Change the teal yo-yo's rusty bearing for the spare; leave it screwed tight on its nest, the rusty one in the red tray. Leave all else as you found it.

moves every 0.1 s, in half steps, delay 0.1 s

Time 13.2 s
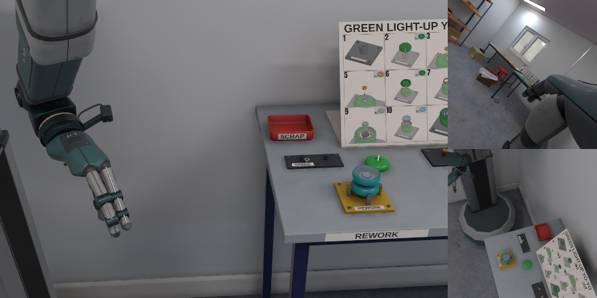C532 R456614384528588462544453424096t515488623i521606624m504606625e459518372

hold
Rm500498500
Ri498500500m500481499
Ri496500500m500456485
Ri495500500m501445462
Rm502459456
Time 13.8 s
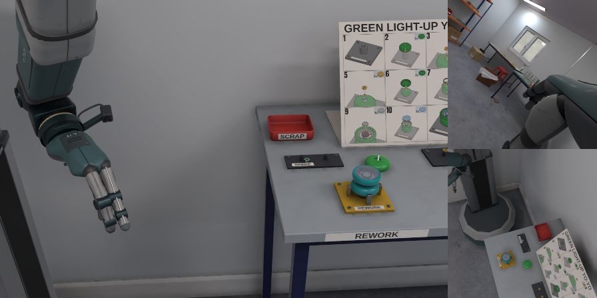C532 R456614384528588462544453424080t515488623i518606624m504561609e459518372

Ri498500500m502483469
Rm501496487
Rm500499494
Rt500501500i499499500m500500495
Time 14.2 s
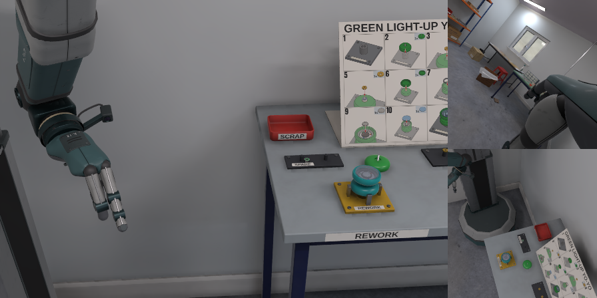C532 R456614384528588462544453424072t515488623i516605624m506544578e459518372

R514500498500496500500t500504501i500496501
R537500496502490500500t500506501i500496501
R561500493502484498500t500508502i500492502
R584502490502478498500t500520503i500480503m500500498
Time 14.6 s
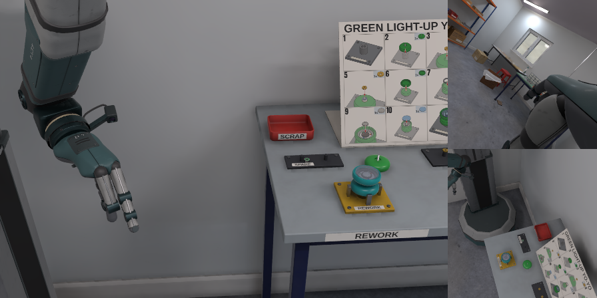C532 R461614384530588464548453426065t515493624i515601625m506544574e462516373

R598502492504476500500t500508502i500491502m500499500
R603502497504476500500t500517501i500484501m500500498
R604502503504478499500t500492498i500509498m500500501
R603502511504478499500t500502500i500499500m500500499
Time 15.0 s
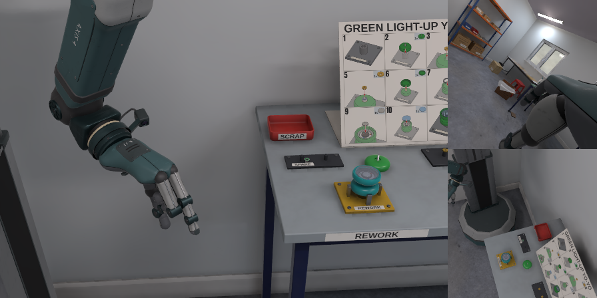C532 R485615382537589473561455435041t515508626i515585627m506544573e477503384

R604502519506478501500t500490498i500510498m500500502
R602502525506478501500t500493499i500507499
R599504532504480499500
R598506540504478499500
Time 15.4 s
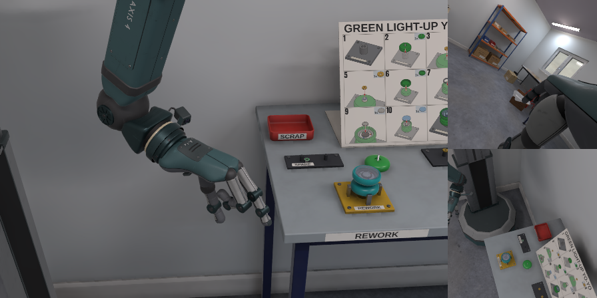C532 R505616387540590481570457443055t515499625i515595626m506544574e484498393

R595504546504478500500
R590504553504480500500
R587506559504480500500
R583506563504480500500
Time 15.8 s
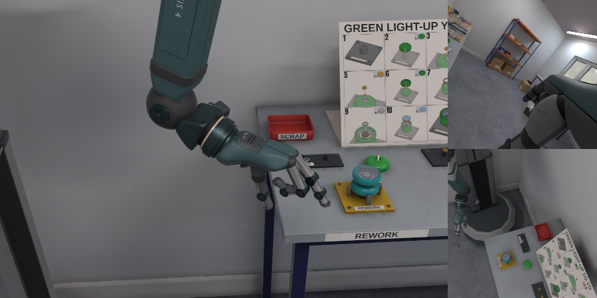C532 R528617399542590491579459455059t515497625i515597626m506544574e492495409

R580506568504480500500
R576508574504480500500
R571508577504482500500
R567508581504482500500
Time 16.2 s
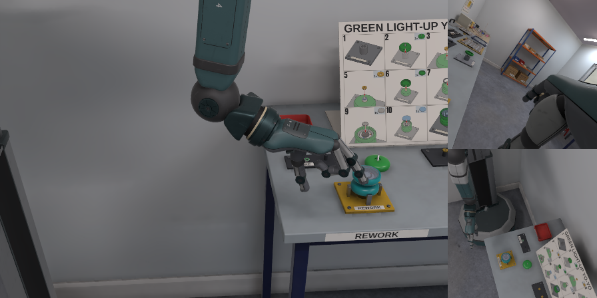C532 R544619415542591499585460466059t515497625i515597626m506544574e497495421

R560510586504482502500
R555510589504482502500
R553510593502482500500
R549510595502482500500
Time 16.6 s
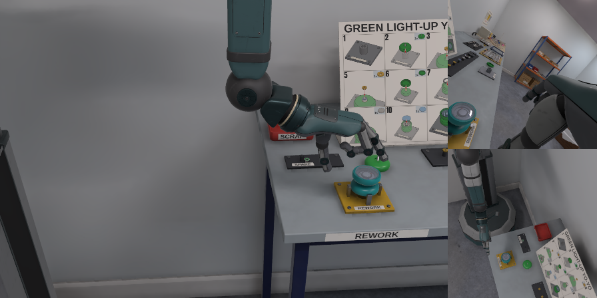C532 R557622434540591507590462477059t515497625i515597626m506544574e499497434

R545508594504482502500
R541508594504484502500
R534508583502486500500
R528506564502488500500
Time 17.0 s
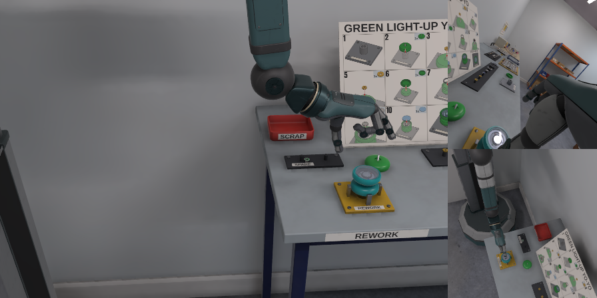C532 R566624453538592513592464488059t515497625i515597626m506544574e499501445

R517504540
R506502517
hold
R500498502500500500500
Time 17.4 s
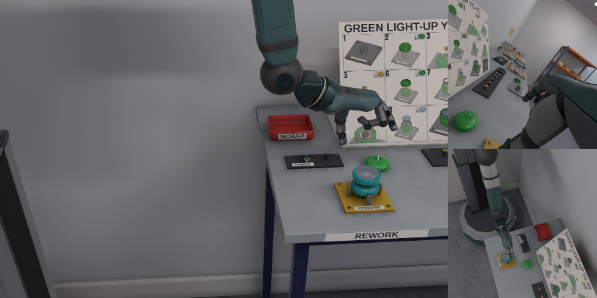C532 R568624458537592515593464490059t515497625i515597626m506544574e499502448

Rt500499500
R499504496508506501500t500504501i500495501m500500499
R497510488520514500500t501523501i501477501m500500497
R498514484526520499500t500502499i500498499m500499500
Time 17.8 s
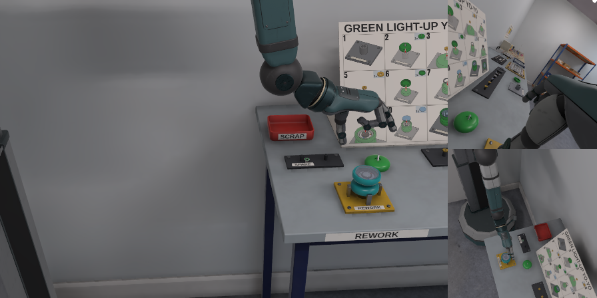C532 R568625458538590520592465483048t516503626i515589627m506544573e499503447

R500514484528520499500t500497499i500505499m500500501
R498514484528520499500t500511499i501489499m500500499
R496514483528520499500t500496499i500504499m500500501
R496514483528520499500m500500501
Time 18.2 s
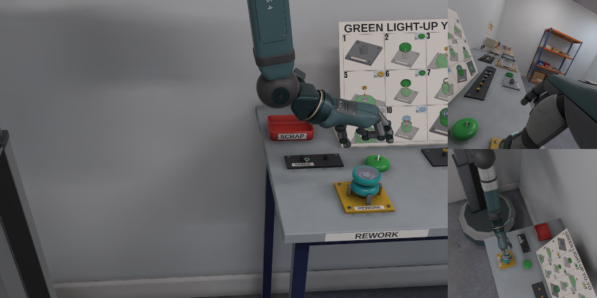C532 R568628455542585533588471462037t516511625i516582627m506543573e499508445

R498514484528520499500
R498516484528520499500
R496516483529520497500
R498514484529520497500
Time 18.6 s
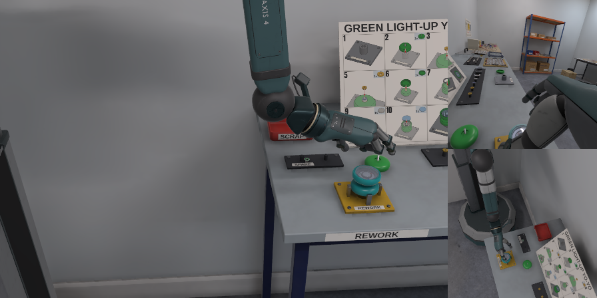C532 R568631452547577542582480446053t515501624i515594625m506544574e498511443

R496516485531520498500
R496516485531520498500
R496518485528518499500
R497526488524516499500
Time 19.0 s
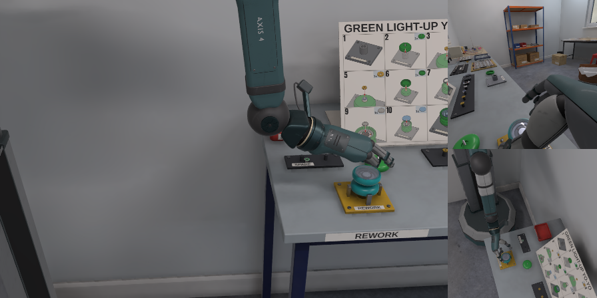C532 R567634450556566551572493431053t515500624i515594625m506544574e497517441

R499536490516510498500
R499538494508506499500
R499534496
R498524498
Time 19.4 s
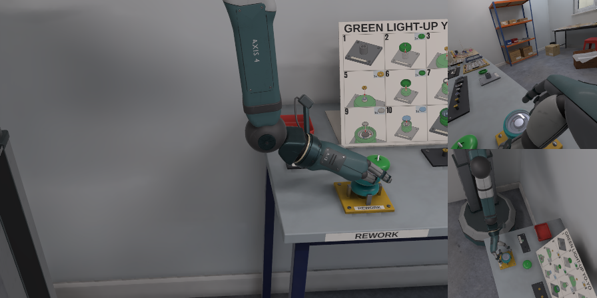C532 R567642448560559554567500426053t515500624i515594625m506544574e494528440

hold
hold
hold
hold
R502502500t500506500i500494500
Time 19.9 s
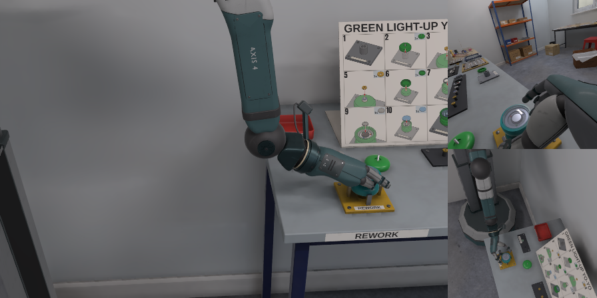C532 R567643448560559554567500426053t515500624i515594625m506544574e494529440

R504502499
Rt500506500i500494500
Rt500505500i500494500
R500502500t500505500i500494500
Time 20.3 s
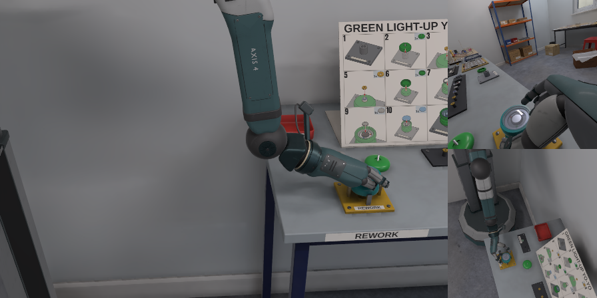C532 R567643448560560554567500426044t515506624i515587625m506544574e493529440

Rt500505500i500494500
Rt500504500i500495500
Rt500504500i500495500
Rt500499500i500495500
Rt500502500i500497500
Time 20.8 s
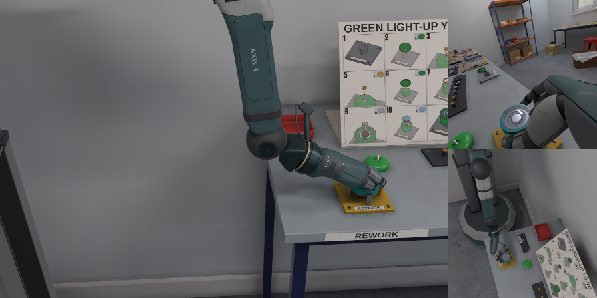C532 R568644448560560554567500426035t515511624i515580625m506544574e493530440

Rt500508500i500493500m500500498
Rt501514499i501489499m500500497
Ri501488499m500500497
Rt501515498i501486498m500500497
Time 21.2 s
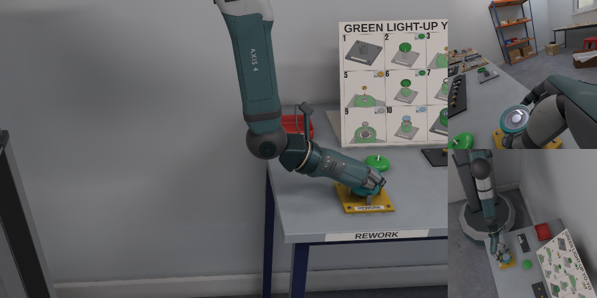C532 R567644448560560554567500426034t515512624i515578626m506544572e493530440

Rm500500497
Rm500500497
Rm500500497
hold
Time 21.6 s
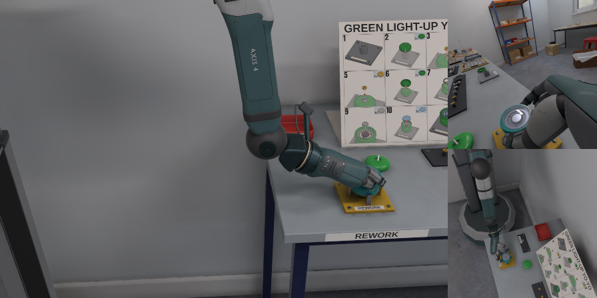C532 R568644448560560554567500426033t515513624i515578625m506544568e493530440

R502498502495496505500m500500497
R507494505468480528500
R513492506442456549500m500500497
R515492508429438552500
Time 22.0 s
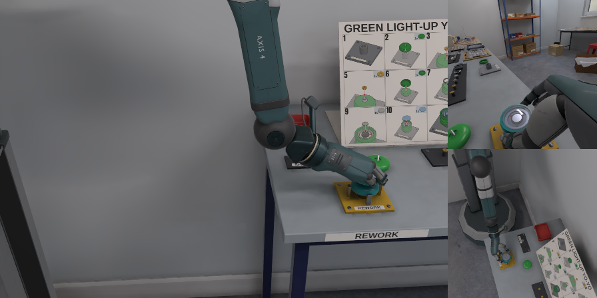C532 R568643448538580546578498438033t517513624i515578625m506544565e496520440

R513494510426424543500t498514499m500501498
R509496511428414529500
R504496513430410515500t493514498
R500496516431406502500
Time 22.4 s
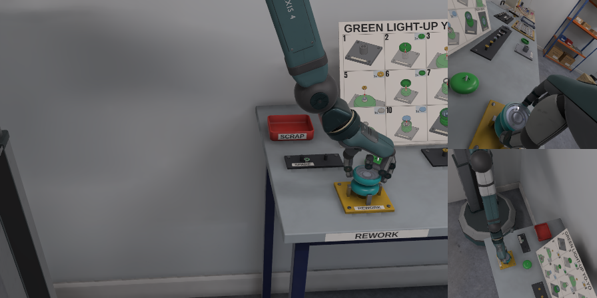C532 R569643448503599511599499486033t520513625i514578625m506545563e498514442

R496498518431406489500t491513498i503486498
R492502515431410475500
R488504513430416463500
R485508508430428449500
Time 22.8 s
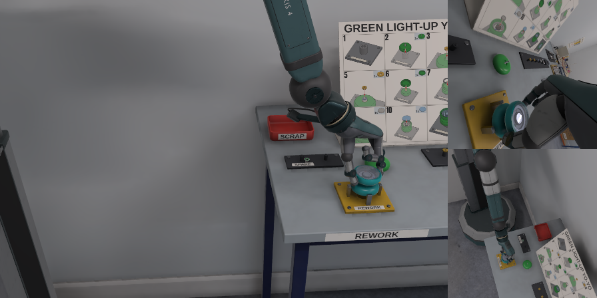C532 R568643449530587462581498559033t516514624i515578625m506545563e497515447

R485510506435442442500
R490504503459468459500
R494500499484490484500
hold
